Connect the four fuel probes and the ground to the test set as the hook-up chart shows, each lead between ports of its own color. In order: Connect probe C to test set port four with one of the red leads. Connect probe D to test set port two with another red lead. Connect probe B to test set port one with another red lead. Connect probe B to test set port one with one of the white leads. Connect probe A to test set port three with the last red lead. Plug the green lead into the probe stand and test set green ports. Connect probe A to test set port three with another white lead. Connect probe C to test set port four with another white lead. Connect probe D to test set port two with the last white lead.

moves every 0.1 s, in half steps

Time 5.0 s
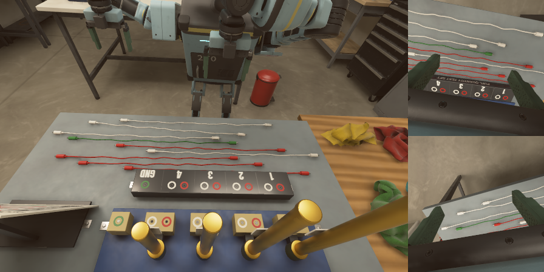C550 R418585428500600499600499493110e383549495 L520582383500600500600500493110e592543404

hold
R500494500 L500492500e498510492
R500478502498500500500e504472507 L500476502e494518485
R500460502e507448513 L500460502498500500500e490512484
R500448502e509436512 L500450502e488498491
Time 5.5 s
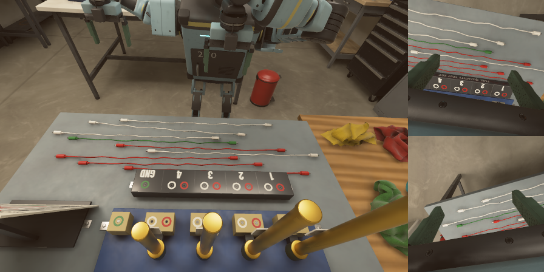C550 R418579428500600498600500493110e384544496 L520575383499600498600500493110e591545402

R500448500e510434510 L500450502e485490495
R500458498e508442506 L500460500e485490499
R500474498e503450503 L500478498502500500500e489494498
R500494498502500500500 L499498496e491508496
R500504498 L500506498502500500500
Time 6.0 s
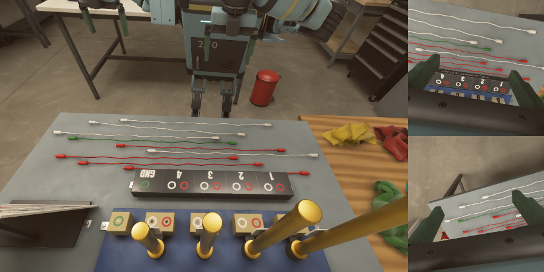C550 R418572428500600500600500493110e386529498 L520569383500600500600500493110e589544401

hold
hold
hold
L500500500 B501500500
B510497503
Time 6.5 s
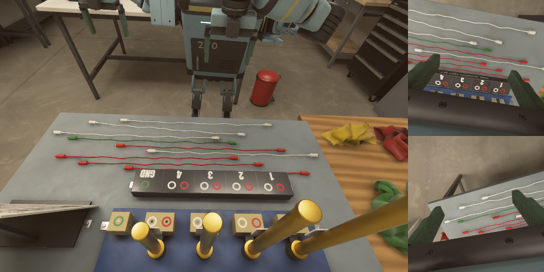C550 R418572428500600499600500493110e386530497 L520568383500600500600500493110e588545401

B525493507
B540490510
B550487512
B553486513
B549488513
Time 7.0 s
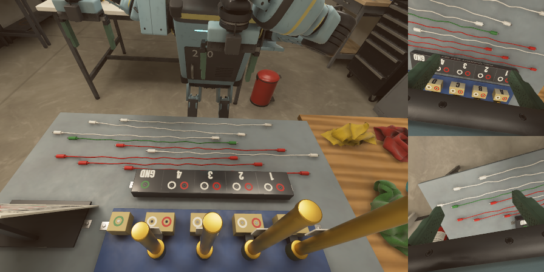C550 R414572400501600500600499497110e379530472 L517569359500600500600500497110e585545383

B539490510
B524494506
hold
hold
hold
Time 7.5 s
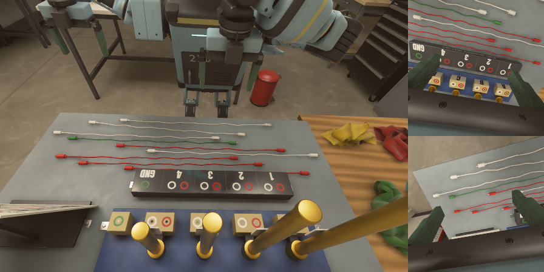C550 R413572391500600499600500499110e376530457 L517568352500600500600500499110e584545373

hold
hold
hold
hold
hold
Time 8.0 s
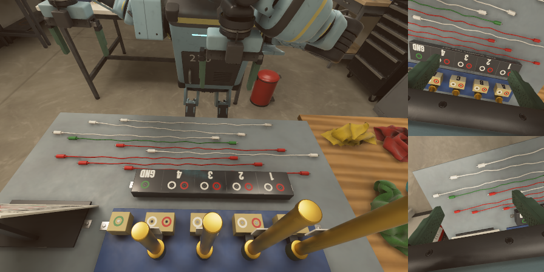C550 R413572391501600499600499499110e376530458 L517568352500600500600500499110e584545373

hold
hold
E503502
E517513
E533525
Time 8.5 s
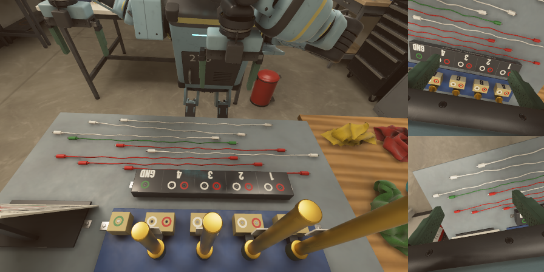C550 R413572391500600499600499499110e376530458 L517568351500600500600500499110e584545373

E538529
E528521
hold
hold
hold
hold
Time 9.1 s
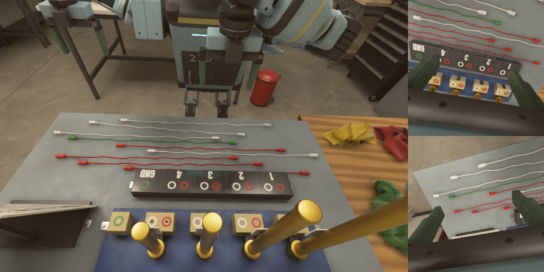C550 R413572391500600499600500499110e376530458 L517568351500600500600500499110e584545373

hold
hold
R475536454482486508492e500500500 L504514488498492508492e520500502
R449570409464472519484e474558478 L508526476496484514484e540502505
R441578399460464525500e462592473 L514532472496480516500e548502507
R441572407460462527492e466598484 L512532474496480514490e546500507
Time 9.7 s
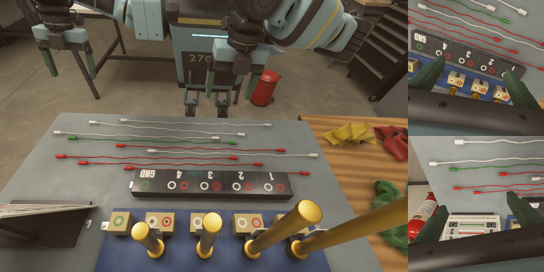C550 R405583376492597479598511515094e372540454 L518573348492600497599508508094e591545374

R449558427462462529500e476582502 L514528480496482512500e538506505
R461550441464462531491e488542518 L518524484496482510492
R471544446464462533500e500496532 L522526486496482506500
R475542452466460534492 L526528486498482502491
R481540456466460534500 L528526488500482498500
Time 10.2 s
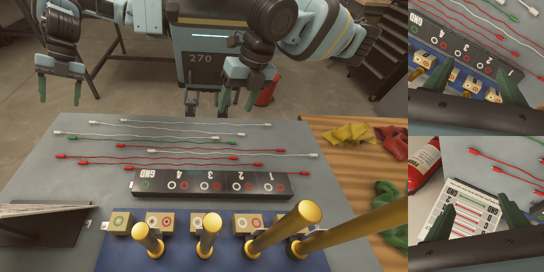C550 R395598358481579441578548540069e370548459 L524581343486599492595516526069e599548375

R487538460467460536492 L530524492500480496492
R496536464466460536500 L532526494500480494500
R504534468469462536492 L536524494500480490492
R514530470469460536500 L538522495500480488500
R522526472471458538492 L538520495500480488492
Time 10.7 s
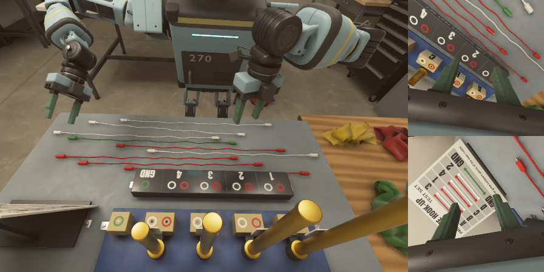C550 R396606349486551415541581542046e369550460 L533587341495599490590509544046e604550376

R530520476473458538500 L540518497500480486500
R536514479475456538491 L540518497500478484492
R544510481477454536500 L538518495498478486500
R548504483478452534492 L538518495498480488491
R552502483482452532500 L538518495500480488500
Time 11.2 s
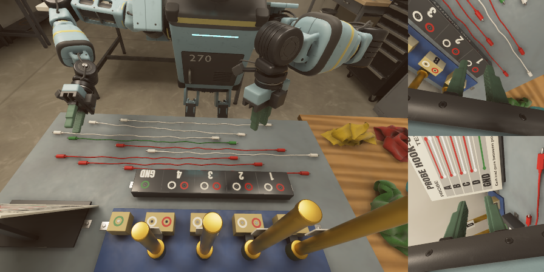C550 R407609345512529405496596529028e368558458 L543592340509599489580499560027e607550377

R554500483486450530492 L536520495500480488492
R558502479490450528500 L534522494498482490500
R560502475492450528500 L534522494498482492500
R546500479496460520500 L526516496498486494500
R524500490498478510500 L514508498498492496500
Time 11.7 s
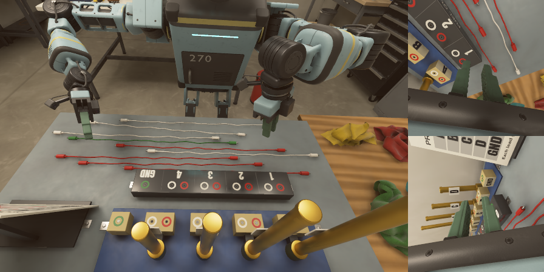C550 R421610340543528414465593513020e367566453 L551597338518598490570495572019e610552378

R512500496498490504500 L506504500
R508500498500494504500 L504502500500498500500
R506502496500494504500 L504502500500498500500
R506504496500494504500 L504504500500496500500
R506504496500494502500 L504504500
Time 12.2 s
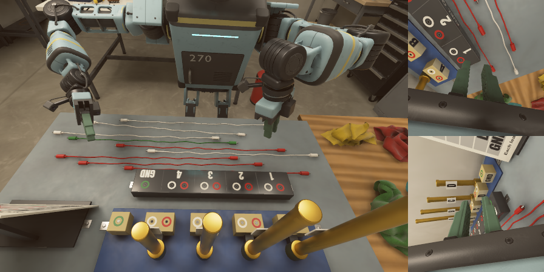C550 R423610339546530417461591511020e367568452 L553598338519598490567494574019e611552378

R508502498500494502500 L504502500500498498500
R510500498498492502500 L506502500500498498500
R508500496498492504500 L504502498
R508502498500492504500 L504504500500498500500
R506492496498492502500e502492490 L504494498498498500500e502472510
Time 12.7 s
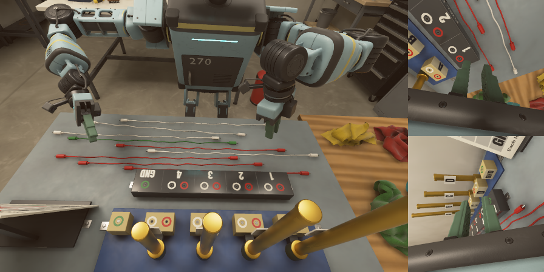C550 R425610338551531420457590508020e367571451 L554599338520598490566494575019e611554378

R508504496500492502500 L506506500500496498500
R510512494500490504500 L504502498
R512520496502490504500 L504514500
R508498496498494504500 L504502500498498500500
R522502494498480512500e502506476 L512508502498492498500
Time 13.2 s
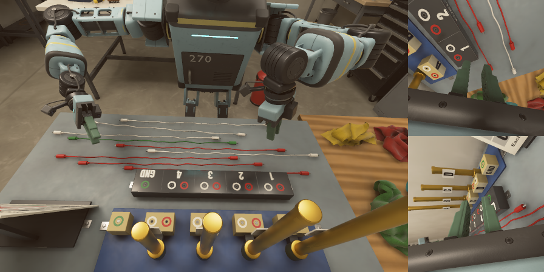C550 R428611337556532424454589503020e368571448 L555600338521597490564494577019e612552379

R546510487496458526500e505512450 L524518500498486496500
R556516483497444536500e509502430 L534524498498482494500
R556526489499442542500e513494426 L538530499498480492500
R550522499499438548500e517490426 L538522503496480492500
R542526507499440550500e521488428 L538520505496480492500e516490510
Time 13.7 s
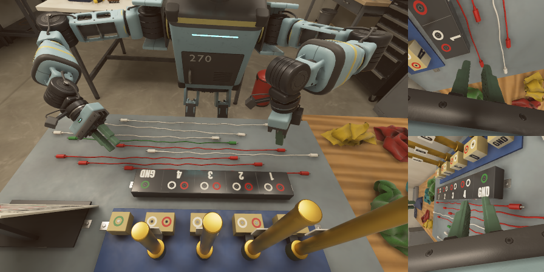C550 R441616335572554456431567470020e371571432 L564606338528596492549492587019e615554380

R532530516501444550500 L540524505496480490500e514490510
R528524520503446552500 L540522503496480490500e512496508
R522520522505448552500 L540522505498480490500
R518514522505448554500 L542520505498480488500
R512510522505448556500 L540522503496480488500
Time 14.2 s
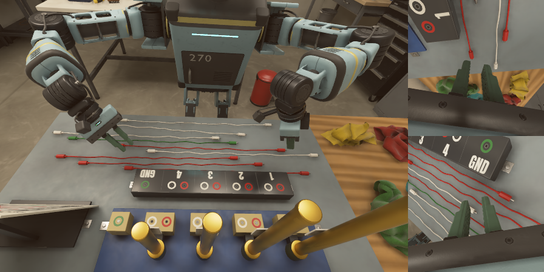C550 R446622341550586489431532435020e377566415 L575612340539592496531491595019e619553382

R506502516505450556500 L540520499496482488500e510500506
R500498508507452556500 L540520497496482490500e504492504
R496496502507452556500 L538518493494482490500e500490502
R494496496507454558500 L538520489494482490500e502496502
R490500490509456558500 L540522487494482492500
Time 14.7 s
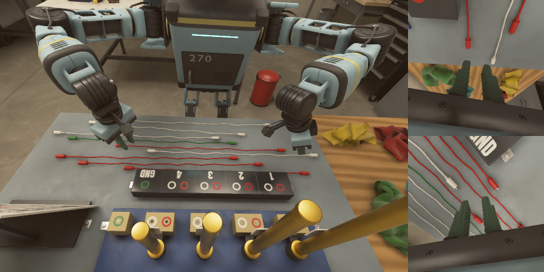C550 R444621341500600505456505410020e391557398 L585618338547588499514494599019e620552383

R490504482511458556500 L540522483494484492500
R490508478511460556500e581474441 L542522481494484492500
R492514476511462554500 L542524479494486494500
R496516474509462552500 L544524479492486494500
R500536480507472540500 L532540486494490496500
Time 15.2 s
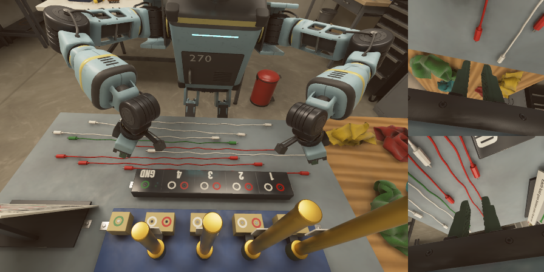C550 R442624335451587505490500401020e412553383 L597624333553585501500499600019e621556383

R500562490 L514562492
R498570498500498504500 L502568498
R498560500 L498556500500500498500
R500534500 L500534500
R500514502
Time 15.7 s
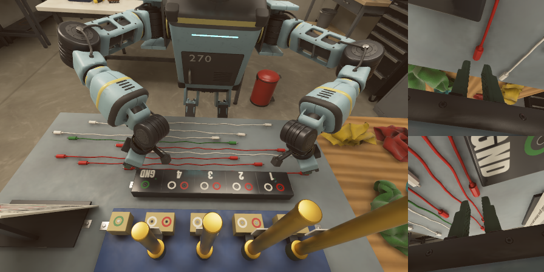C550 R442638334447585504493500400020e417560379 L597638332553585501498500600019e620563381

L500502500
hold
R500502500
R494510502500504500500 L502510500
R484526504500512500500 L510526502
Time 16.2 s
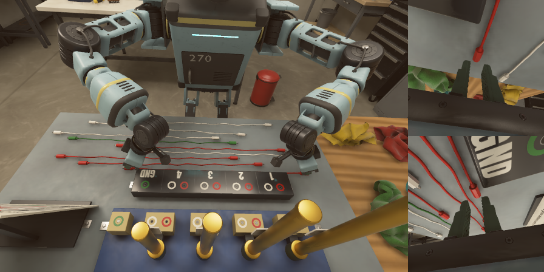C550 R441639335447585505490500400020e417561379 L598639332553585501499500600019e620564381

R478534504500518500500 L512536504500502500500
R482534502500518500500 L510534502
R490526502500512500500 L504526502
R498522502500506500500 L502522502
R500512500 L500514500
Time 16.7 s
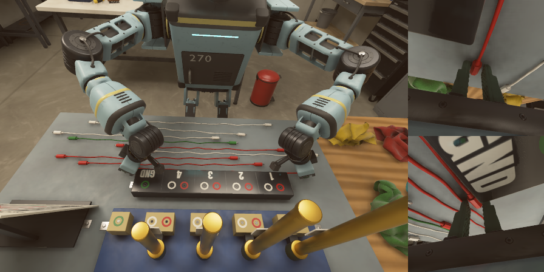C550 R438646335448585511479500402020e417566378 L599646333553585500499500600019e620568382

hold
R500510500
R500510500500500500480 L500508500500500502480
hold
hold
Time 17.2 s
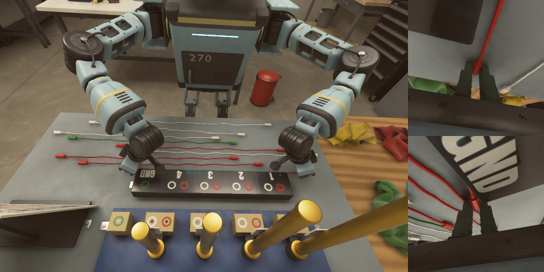C550 R438646336448584512479500402012e417566378 L599646333553585500499501600012e620568382

hold
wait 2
R510490494492502486500 L492488498498498508500
R522468490486506472500 L482466498494494516500
R532442488479510460500 L470440496490490522500
R542428489477512454500e443462537 L460430497488488528500
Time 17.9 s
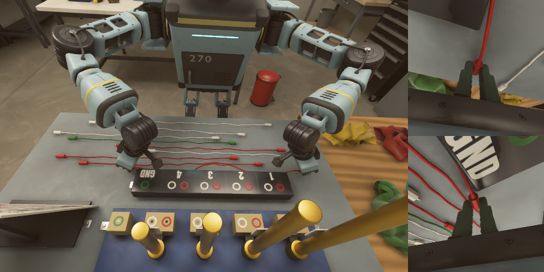C550 R442640334464593506475496403012e410562382 L596640332544590498495504600012e624565384

R548430487477514452500 L450432489486486532500
R552440485477512454500 L438444479487486536500
R548456485481510462500 L420458465485484542500e498488500
R542464485484510468500 L403466453481480546500e488492492
R542470485486510468500 L393470445479480548500e484506488
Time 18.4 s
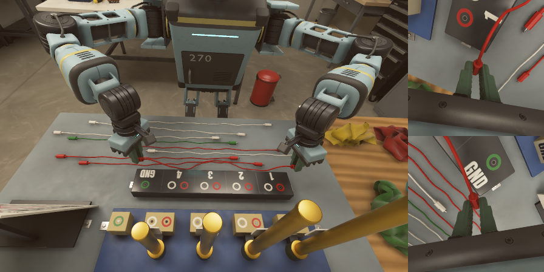C550 R455625331500599489462490408012e399558390 L577625325511599489477514596012e625560385

R542474485484508468500 L389474444479480548500e482516486
R546474485484508470500 L391474442479480550500e480518484
R546474485484508470500 L389474442479480550500
R546474485486508470500 L391474440477480550500
R544476485486508470500 L391472440477480548500
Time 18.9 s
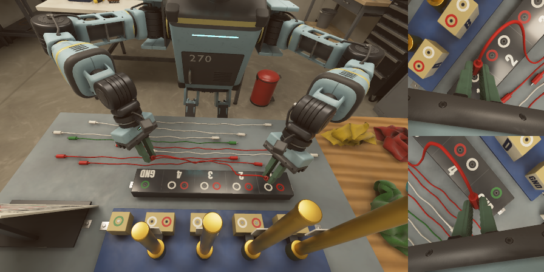C550 R467618327526593475452490413012e395560393 L548618310471591469453515587012e619565381

R542482485486508470500 L391472442477480548500
R540484485484508470500 L393472441479480548500
R542490483484508468500 L401482443479482546500
R544496479481510464500 L411496445481484542500
R546522473477512458500 L429520453484488534500e458542487
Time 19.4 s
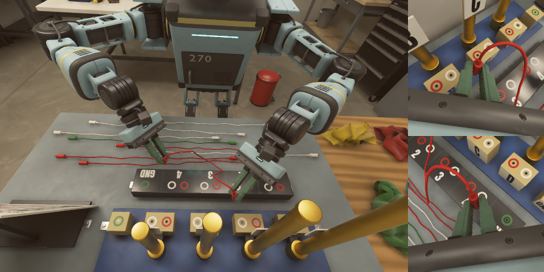C550 R479614323549577459442494418012e392566395 L521612295445565447434505575012e608574376

R544544469475512456500 L449538463488490524500
R534550476479510462500 L468542472492492516500
R522540484486508474500 L480536482494496510500
R510524492494504486500 L492520490
L498508498
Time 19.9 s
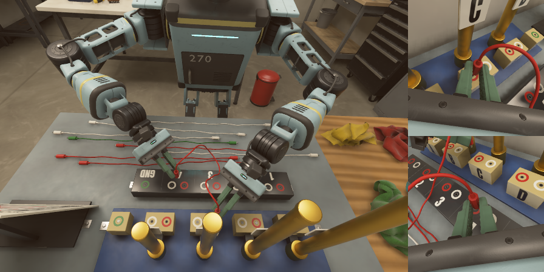C550 R487624317564553445435500424012e392580396 L512620288439553441430500571012e601583374

hold
hold
hold
hold
hold
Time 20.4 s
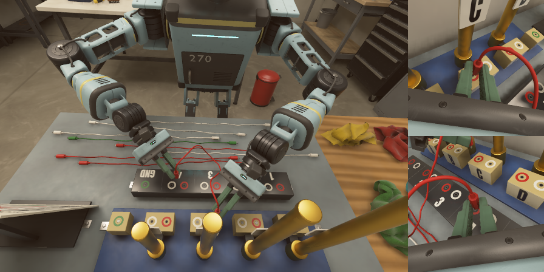C550 R487624317565553445435500424012e392580396 L512620288439553440430500571012e601583374

R510510498e508502494 L498506498
R518518498e514510490 L494510494
R522524498498500500500e518518488 L492514492
R518524496 L492514494
R512522498 L494514498
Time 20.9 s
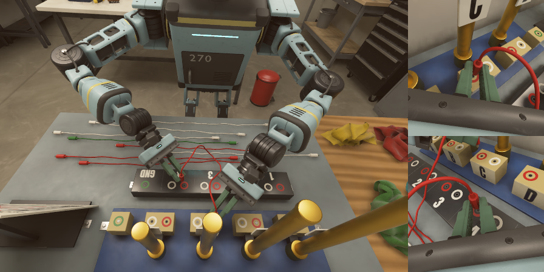C550 R491629317565553445435500424012e396583394 L511622287439553441430500571012e598584374

R504520500 L500518498
R500522500 L500522500
R500520498 L498522500
R502520498 L498520498
R504520500 L498518498
